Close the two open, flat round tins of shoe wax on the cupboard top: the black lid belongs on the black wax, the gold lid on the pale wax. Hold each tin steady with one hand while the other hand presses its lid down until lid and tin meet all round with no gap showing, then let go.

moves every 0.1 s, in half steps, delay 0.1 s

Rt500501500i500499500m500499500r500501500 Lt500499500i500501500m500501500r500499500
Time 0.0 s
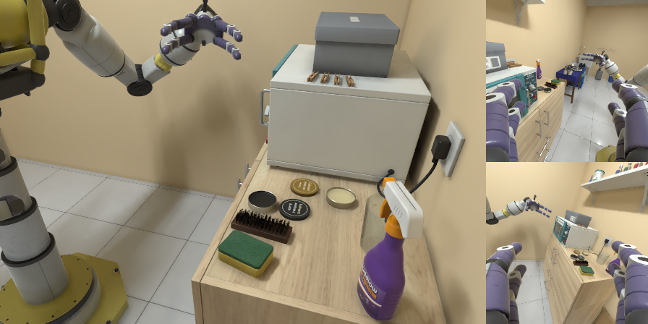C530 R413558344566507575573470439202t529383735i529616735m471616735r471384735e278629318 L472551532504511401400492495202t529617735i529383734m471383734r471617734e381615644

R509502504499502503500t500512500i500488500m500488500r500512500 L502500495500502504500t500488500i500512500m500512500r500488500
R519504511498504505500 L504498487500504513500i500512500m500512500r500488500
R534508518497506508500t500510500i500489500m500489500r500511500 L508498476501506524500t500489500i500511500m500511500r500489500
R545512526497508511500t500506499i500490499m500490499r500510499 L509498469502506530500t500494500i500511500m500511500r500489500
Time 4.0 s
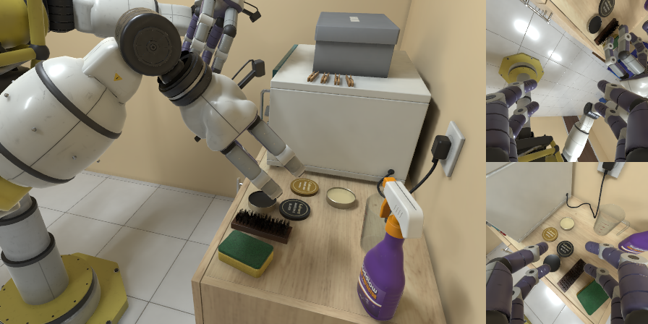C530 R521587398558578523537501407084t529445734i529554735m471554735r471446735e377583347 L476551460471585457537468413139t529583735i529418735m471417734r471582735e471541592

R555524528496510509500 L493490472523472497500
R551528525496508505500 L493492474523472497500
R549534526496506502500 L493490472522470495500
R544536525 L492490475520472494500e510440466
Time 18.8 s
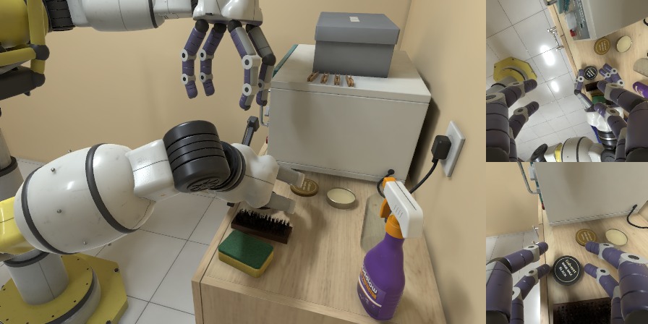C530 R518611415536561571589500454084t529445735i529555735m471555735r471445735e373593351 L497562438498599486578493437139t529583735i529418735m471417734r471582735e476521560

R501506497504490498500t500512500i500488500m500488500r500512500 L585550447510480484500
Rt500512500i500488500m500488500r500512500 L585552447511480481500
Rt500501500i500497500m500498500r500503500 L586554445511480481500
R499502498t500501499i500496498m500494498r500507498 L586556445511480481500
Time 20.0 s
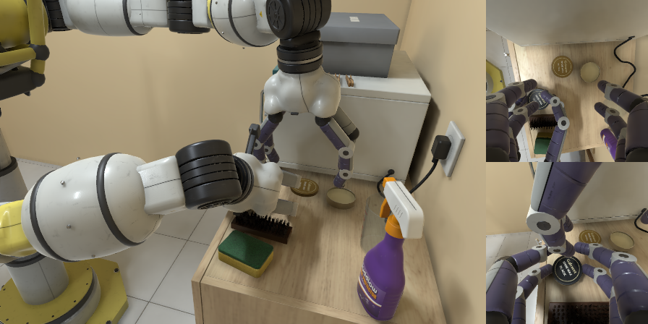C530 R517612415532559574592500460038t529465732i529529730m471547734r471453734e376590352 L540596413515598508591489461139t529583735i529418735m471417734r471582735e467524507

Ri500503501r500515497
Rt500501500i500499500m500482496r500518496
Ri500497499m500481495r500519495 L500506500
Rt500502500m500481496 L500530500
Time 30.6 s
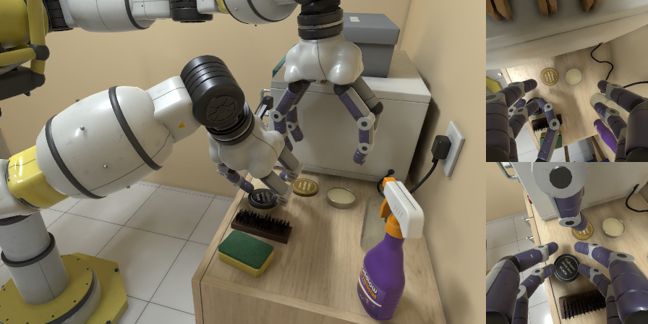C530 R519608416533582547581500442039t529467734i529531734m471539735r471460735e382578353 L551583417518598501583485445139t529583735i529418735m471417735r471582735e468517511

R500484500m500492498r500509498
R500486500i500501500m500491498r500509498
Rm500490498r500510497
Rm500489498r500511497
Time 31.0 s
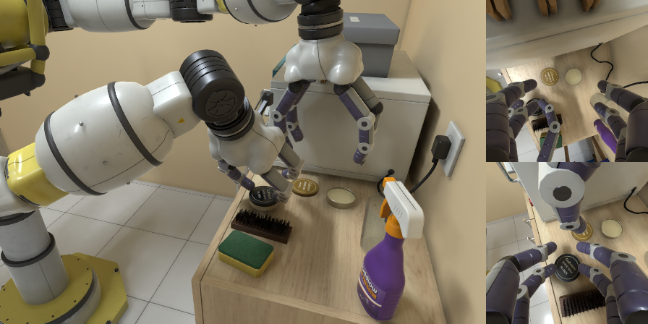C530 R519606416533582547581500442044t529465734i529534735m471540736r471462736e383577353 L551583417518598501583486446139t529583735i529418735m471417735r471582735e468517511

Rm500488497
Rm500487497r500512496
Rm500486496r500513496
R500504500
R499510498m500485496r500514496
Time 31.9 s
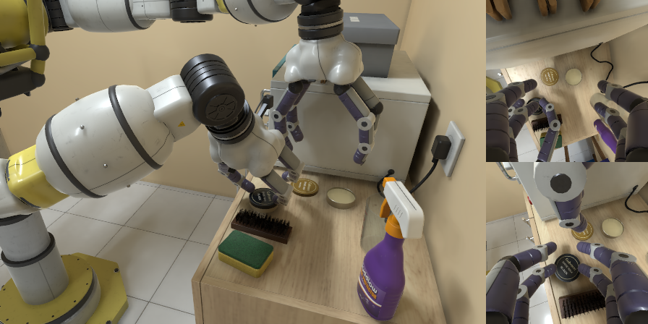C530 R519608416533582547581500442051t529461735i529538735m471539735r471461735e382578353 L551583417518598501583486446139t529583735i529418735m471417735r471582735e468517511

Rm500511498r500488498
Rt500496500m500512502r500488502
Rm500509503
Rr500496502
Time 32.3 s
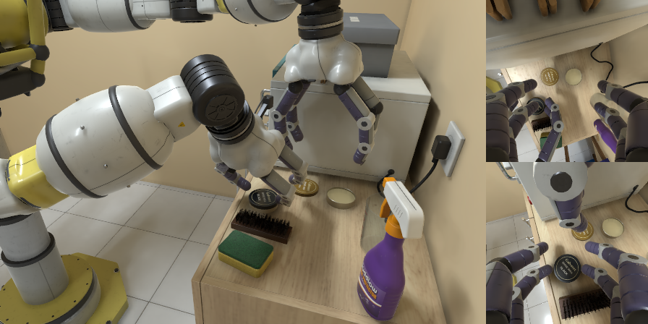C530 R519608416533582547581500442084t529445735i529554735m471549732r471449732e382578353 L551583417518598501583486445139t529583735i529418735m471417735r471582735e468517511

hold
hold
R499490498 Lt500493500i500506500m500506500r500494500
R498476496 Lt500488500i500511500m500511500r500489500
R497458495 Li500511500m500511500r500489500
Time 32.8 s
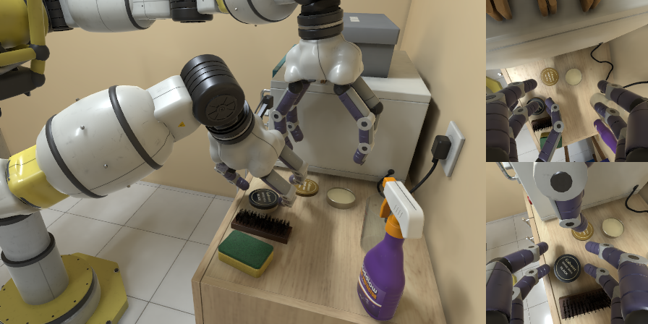C530 R519608416533582547581500442084t529445735i529555735m471554735r471445734e382578353 L551583417518598501583486446137t529582735i529419735m471418735r471581735e468517511

R495454496500502500500 Lt500493500i500511500m500511500r500489500
R486468494500512496500 L498504501504500498500t500496500i500511500m500512500r500488500
R474490493500522491500 L497510504507502496500t500496500i500512500m500512500r500488500
R467504492503528487500 L493516504512502496500t500491500i500512500m500512500r500488500
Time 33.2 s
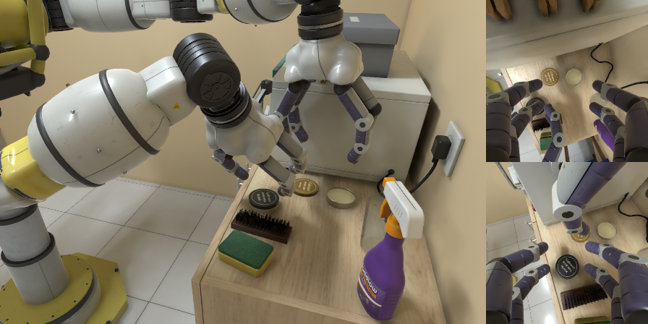C530 R518599415536581546579499439084t529445735i529555735m471554735r471446734e382577351 L551583418518598501583486445112t529570735i529433735m471432735r471567735e468517511

R468504494504530487500 L492520506515502494500t500489500i500512500m500512500r500488500
R468504494504528487500e447564471 L491520505517502494500t500488500i500512500m500512500r500488500
R466504495504528487500 L489520505517502494500t500488500i500505500m500505500r500495500
R466504495505528488500 L487520505517502494500t500489500i500505500m500505500r500495500
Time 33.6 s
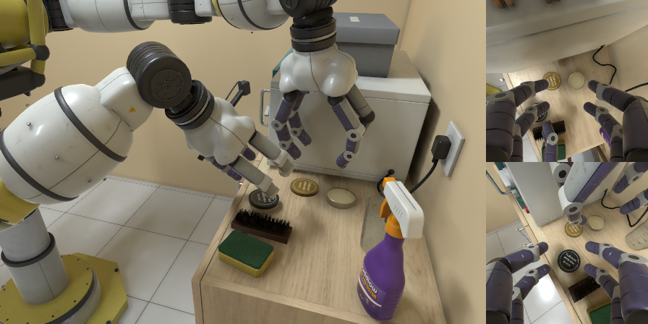C530 R512599413553577537564493423084t529445735i529555735m471554735r471445734e371591344 L550587419522597510581487443085t529558735i529447735m471446735r471553735e467518509

R467504497505528488500 L487520505517502494500t500497499i500507499m500507499r500493499
R468504494503528487500 L488520506517502494500t500491497i500518496m500519496r500482496
R468504494503528487500 L488518508518502495500t500499500i500501500m500501500r500499500
R469504496503528487500 L487520509518502495500r500505501
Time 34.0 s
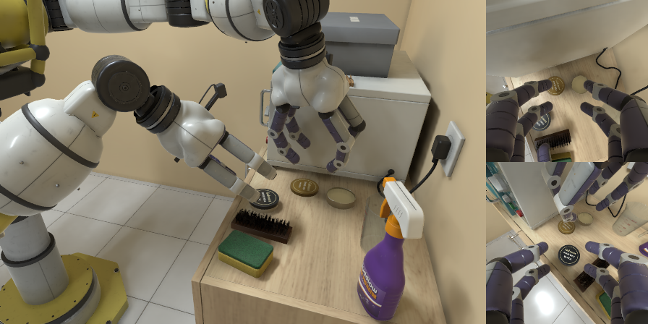C530 R506599411567570526545490411084t529445735i529555735m471554735r471445734e361603342 L548590421527594520580490440066t529549734i529457734m471456734r471543734e466519505

R469504496503528487500 L488518508517502494500i500491502
R469506496501530488500 L489520510517502494500
R467506497501530488500e470540520 L491518514518502495500
R469504496501530488500e472538524 L494518514516502496500
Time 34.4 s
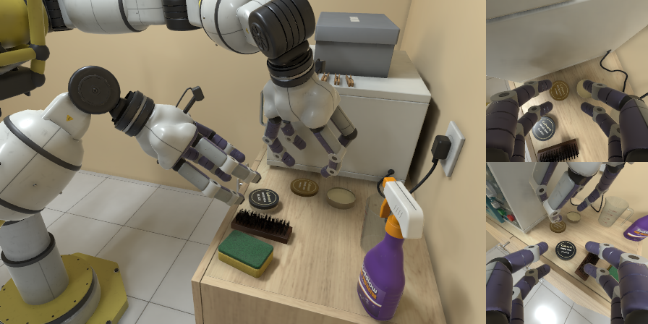C530 R499599409577563512524488404084t529445735i529555735m471554735r471445734e353613345 L545594423532590531578493438069t529548735i529453735m471453735r471547735e464521502

R469504496502530486500e473538530 L494518514515502494500
R470504498501530488500 L493516513515502494500
R471504497501528488500 L495514512515502494500
R479502498500522491500 L497510508512502496500
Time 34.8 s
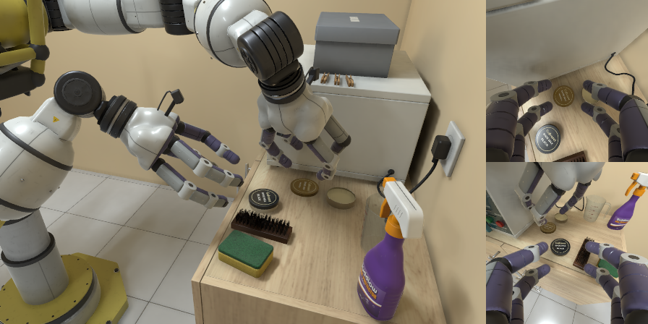C530 R493600407583555496503489401084t529445735i529555735m471554735r471445734e347621351 L544598427536584540577497436070t529548735i529453735m471452735r471548735e463522500

R484504499499516494500 L497508508510502497500
hold
hold
hold
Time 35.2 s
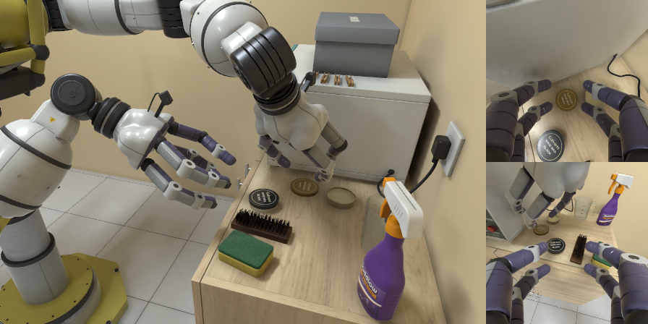C530 R490600406585551487491490401084t529445735i529555735m471554735r471445734e345626356 L544599428539581545576500435070t529548735i529453735m471452735r471548735e462524498

L500500500
L500502500t500499500i500501500m500501500r500499500
L500512500t500496499i500505499m500506499r500494499
R500500500500502500500 L500522500t500499500i500501500m500501500r500499500
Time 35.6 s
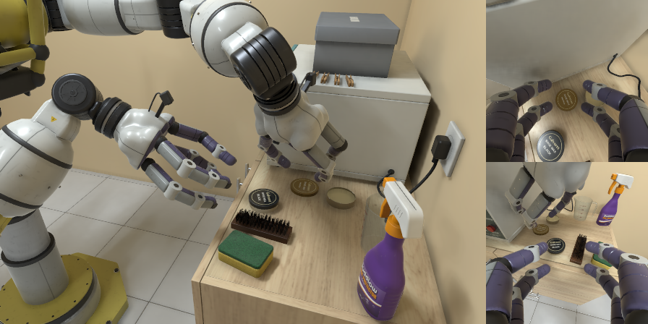C530 R490600406585551487491489401084t529445735i529555735m471554735r471445734e345625356 L544600428538581545576500435067t529547734i529454735m471453735r471547735e462524497

L503530505t500496499i500506499m500506499r500494499
L507530510t500500501i500499500m500499500r500501500
L511530512
L511530512
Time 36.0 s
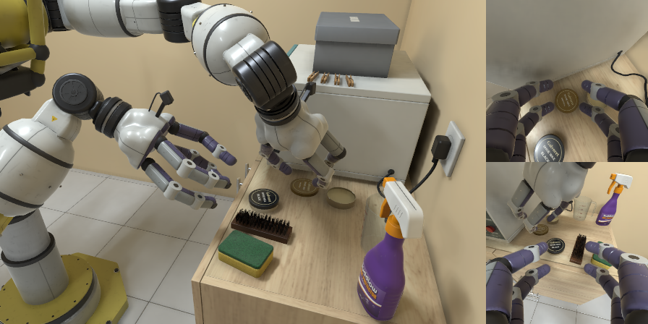C530 R490600406585551486490489401084t529445735i529555735m471554735r471445734e345625356 L545605430538581545576500435063t529545734i529456734m471456734r471544734e463526498

L510530511
L506522508
L504516503
L501510502
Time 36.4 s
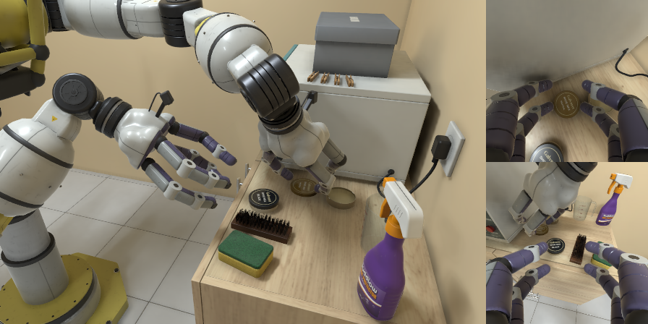C530 R490600406585551486490489401084t529445735i529555735m471554735r471445734e345625356 L547611431538581545576500435065t529546735i529455734m471455734r471545734e463529499

L500506500
hold
hold
Lt500494499i500510500m500510500r500490500
hold
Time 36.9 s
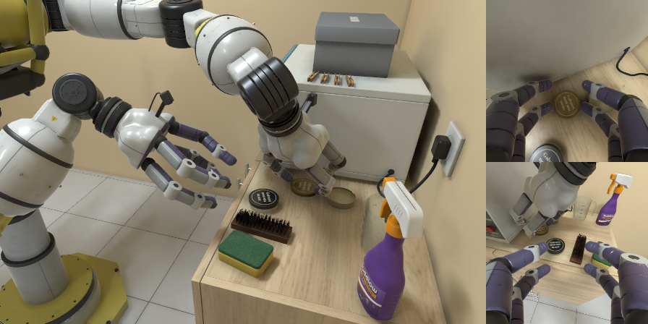C530 R490600406585551486490489401084t529445735i529555735m471554735r471445734e345625356 L547612431538581545576500435065t529546735i529455734m471455734r471545734e463530499

Lt500494499i500504500m500504500r500496500
Lt500496500i500504500m500505500r500496500
Lt500496500m500499500r500500501
Lt500496500m500499500r500500501
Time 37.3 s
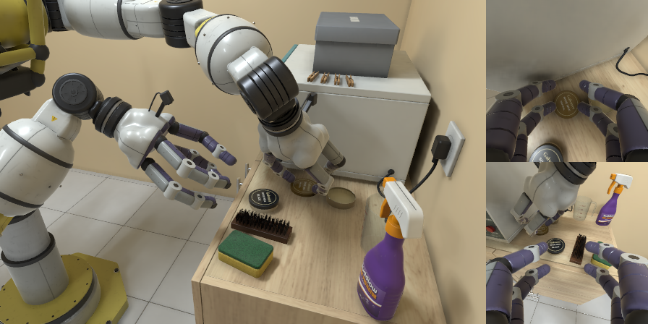C530 R490600406585551486490489401084t529445735i529555735m471554735r471445734e345625356 L547612431538581545576500435051t529539734i529462734m471461735r471539734e463530499

Lt500499500m500504499r500497499
Lt500496499i500506499m500510498r500491498
Lt500493498i500511497m500515496r500486496
Lt500492498i500512497m500517496r500484496
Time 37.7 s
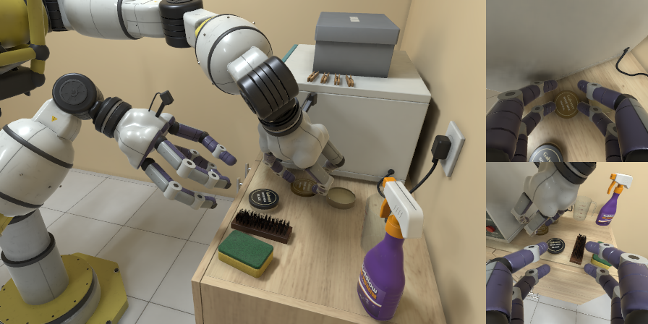C530 R490600406585551486490489401084t529445735i529555735m471554735r471445734e345625356 L547611431538581545576500435041t529534734i529468734m471461735r471538735e463530499

hold
Lt500505502i500491503m500505500r500496500
hold
Lm500506499r500495499
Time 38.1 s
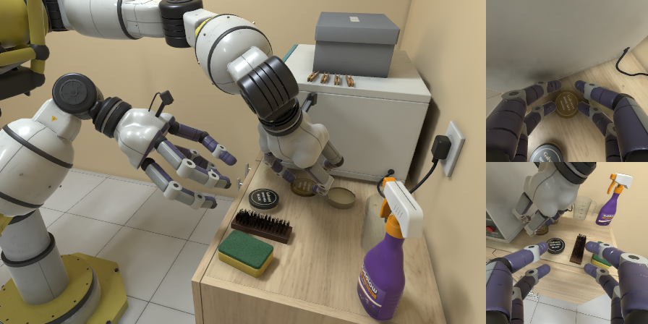C530 R490600406585551486490489401084t529445735i529555735m471554735r471445734e345625356 L547611431538581545576500435038t529533734i529469734m471461735r471538735e463530499

Lm500507499r500494499
Lm500508499
Lr500493498
L501500502m500509498r500492498
L501494502m500510498
L501482502m500510497r500491498
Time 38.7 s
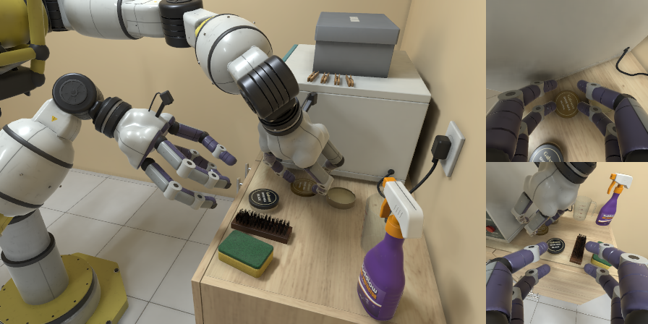C530 R490600406585551486490489401084t529445735i529555735m471554735r471445734e345625356 L547611431538581545576500435043t529534734i529466735m471462736r471538735e463530499

L500464500m500511497r500490497
L505458493501504497500
L516466483503516496500m500512496r500489497
L522476473504524495500m500513496r500488497
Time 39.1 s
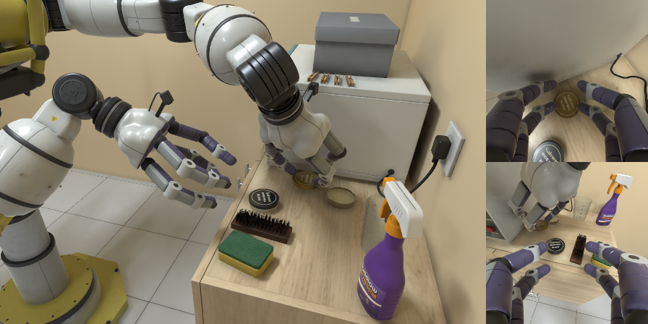C530 R490600406585551486490489401084t529445735i529555735m471554735r471445734e345625356 L548604431540580544574499433043t529534734i529466735m471462736r471539735e464527500

L522478468505528493500r500487496
L518474466504528491500m500514496r500486496
L513474464504530491500
L510480463503528492500m500515495r500485496
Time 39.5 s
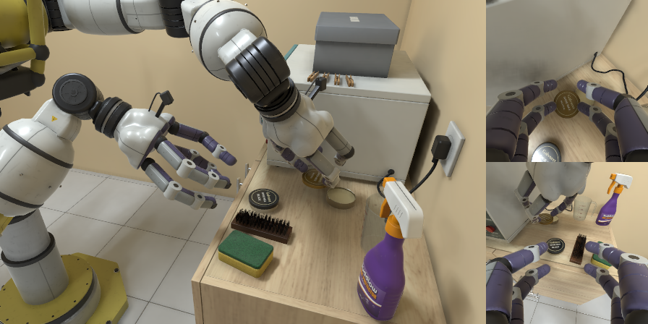C530 R490600406585551486490489401084t529445735i529555735m471554735r471445734e345625356 L552599424552577538560499420043t529534734i529466735m471462735r471539736e463523500

L509492460504528494500m500516495r500484495
L511506465504528494500
L516520474504528494500m500517495r500483495
L519524484501524493500r500482495
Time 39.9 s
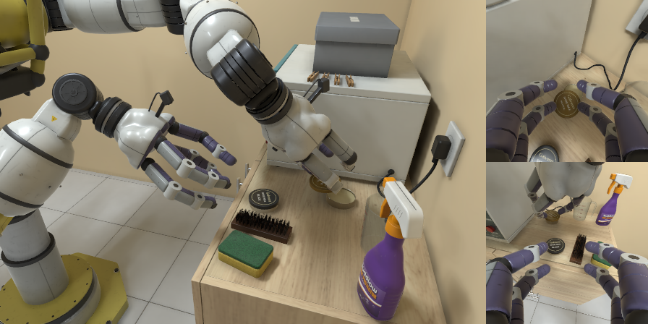C530 R490600406585551486490489401084t529445735i529555735m471554735r471445734e345625356 L555598416562573529543500410043t529534734i529466735m471462735r471539736e464521501

L515518490500518496500m500518494r500481494
L509512495499510498500m500519494
Lr500480494
L502502499500502500500m500520494r500479494
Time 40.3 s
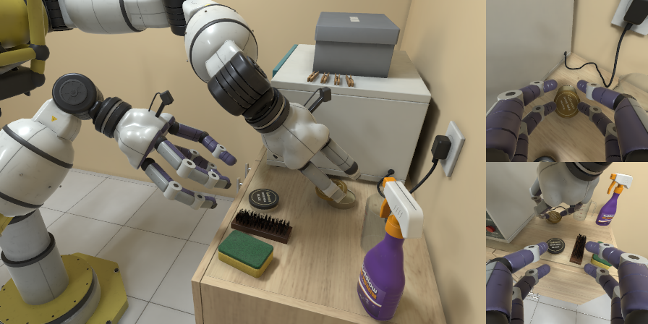C530 R490600406585551486490489401084t529445735i529555735m471554735r471445734e345625356 L558601414567571523533500406043t529534734i529466735m471462735r471539736e466522505

Lm500521493r500479493
Lr500478493
Lm500522493r500477493
Lr500476492
L509500504m500523492
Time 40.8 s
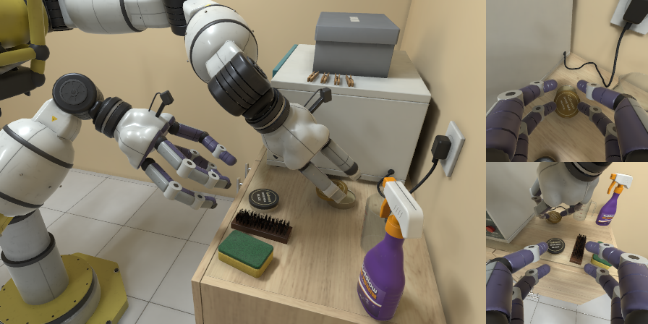C530 R490600406585551486490489401084t529445735i529555735m471554735r471445734e345625356 L558601414567571523532500405043t529534734i529466735m471462735r471539736e466522505

L522500509m500524492r500475492
L532504515r500475491
L531510513m500525491r500474491
L520514508r500473491
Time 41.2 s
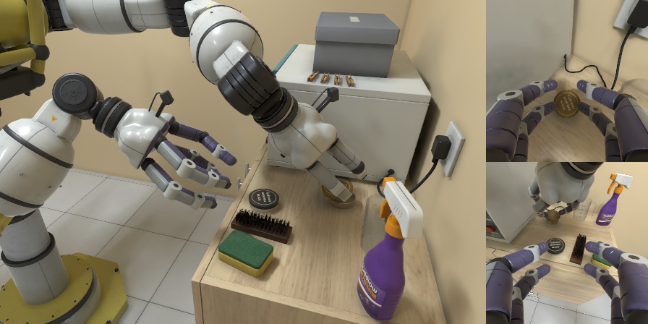C530 R490600406585551486490489401084t529445735i529555735m471554735r471445734e345625356 L563602416567571523532501405043t529534734i529466735m471462735r471539735e466523505

L508514503m500526491r500473490
L502514499m500527491r500472490
L499512498m500528490r500471490
L500510500
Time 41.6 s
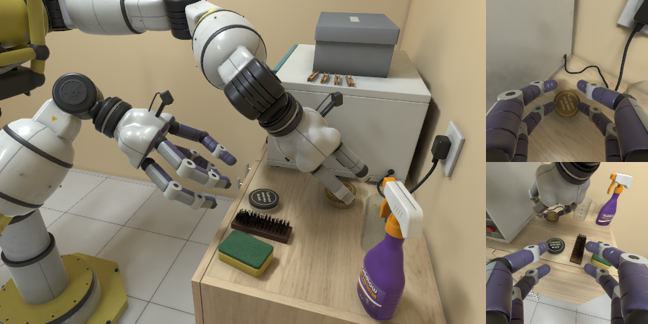C530 R490600406585551486490489401084t529445735i529555735m471554735r471445734e345625356 L565605416567571523532500405043t529534734i529466735m471462735r471538735e466525505

L502506499m500529490r500470489
L505502502m500530489
L505500502r500469489
L506500504m500531489r500468488
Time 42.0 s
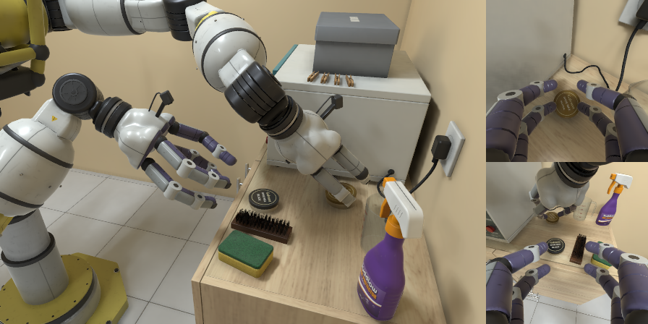C530 R490600406585551486490489401084t529445735i529555735m471554735r471445734e345625356 L566606416567571523532500405043t529534734i529466735m471462735r471538735e466526505

L508500503498500501500m500531488
L511502503496500506500m500532488r500467488
L512504505494500514500m500533488
L512504505492500520500r500466487
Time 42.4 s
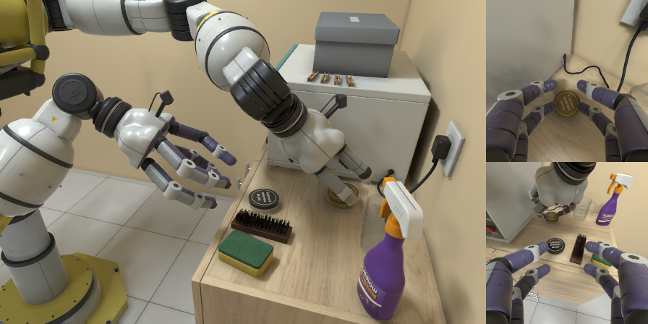C530 R490600406585551486490489401084t529445735i529555735m471554735r471445734e345625356 L567606417565573522532500405043t529534734i529466735m471462735r471538735e466526505

L511504503492502520500m500534487r500465487
L510504502494502514500
L507504501496500509500m500535486r500464486
Lm500536486
